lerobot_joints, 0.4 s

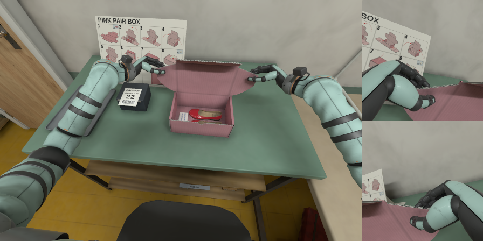R joints 32 46 -15 96 86 -46 66, 587 -193 1047, 18 90 -40, 98 -19 0, 13, tips 13 25 104, 18 51 105, 3 51 105. L joints 36 33 -13 96 76 -54 71, 595 127 1049, 14 -90 -40, -99 -16 0, 11, tips 13 -26 105, 17 -52 105, 3 -48 106. Torso joints 289. Base. Head 6 50. Camera 110 7 1408, 58 6 -81, 10 -100 -1
{"right_j1.pos": 32.1, "right_j2.pos": 45.9, "right_j3.pos": -14.8, "right_j4.pos": 96.0, "right_j5.pos": 86.3, "right_j6.pos": -45.9, "right_j7.pos": 65.5, "right_grip.pos": 16, "right_thumb_x.pos": 12.8, "right_thumb_y.pos": 25.2, "right_thumb_z.pos": 104.2, "right_index_x.pos": 17.7, "right_index_y.pos": 50.6, "right_index_z.pos": 105.5, "right_middle_x.pos": 3.4, "right_middle_y.pos": 50.7, "right_middle_z.pos": 105.5, "left_j1.pos": 35.6, "left_j2.pos": 33.2, "left_j3.pos": -12.8, "left_j4.pos": 95.5, "left_j5.pos": 76.2, "left_j6.pos": -54.3, "left_j7.pos": 70.8, "left_grip.pos": 14, "left_thumb_x.pos": 12.9, "left_thumb_y.pos": -26.4, "left_thumb_z.pos": 104.5, "left_index_x.pos": 17.4, "left_index_y.pos": -51.6, "left_index_z.pos": 105.3, "left_middle_x.pos": 3.4, "left_middle_y.pos": -48.5, "left_middle_z.pos": 105.8, "t1.pos": 289.3, "forward.pos": 0.0, "left.pos": 0.0, "turn_left.pos": 0.0, "pan.pos": 5.7, "tilt.pos": 49.6}

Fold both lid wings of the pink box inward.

{"right_j1.pos": 32.1, "right_j2.pos": 45.9, "right_j3.pos": -14.8, "right_j4.pos": 96.0, "right_j5.pos": 86.3, "right_j6.pos": -45.9, "right_j7.pos": 65.6, "right_grip.pos": 0, "right_thumb_x.pos": 12.8, "right_thumb_y.pos": 31.5, "right_thumb_z.pos": 104.3, "right_index_x.pos": 17.7, "right_index_y.pos": 42.1, "right_index_z.pos": 105.2, "right_middle_x.pos": 3.4, "right_middle_y.pos": 42.1, "right_middle_z.pos": 105.1, "left_j1.pos": 35.6, "left_j2.pos": 33.2, "left_j3.pos": -12.8, "left_j4.pos": 95.5, "left_j5.pos": 76.2, "left_j6.pos": -54.3, "left_j7.pos": 70.8, "left_grip.pos": 0, "left_thumb_x.pos": 13.0, "left_thumb_y.pos": -32.6, "left_thumb_z.pos": 104.5, "left_index_x.pos": 17.4, "left_index_y.pos": -43.6, "left_index_z.pos": 105.4, "left_middle_x.pos": 3.4, "left_middle_y.pos": -42.5, "left_middle_z.pos": 105.3, "t1.pos": 289.3, "forward.pos": 0.1, "left.pos": 0.1, "turn_left.pos": 0.0, "pan.pos": 5.6, "tilt.pos": 49.6}
